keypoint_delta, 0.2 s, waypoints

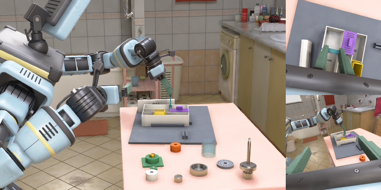R -106 320 1178, 22 7 97, 97 -9 -21, 110. L 103 473 1689, 48 88 -3, -8 1 -100, 24. Base. Camera 603, -1 28 96, 100 2 0

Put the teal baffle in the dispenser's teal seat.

R500500500 L500502500501500510500500491 B500500500
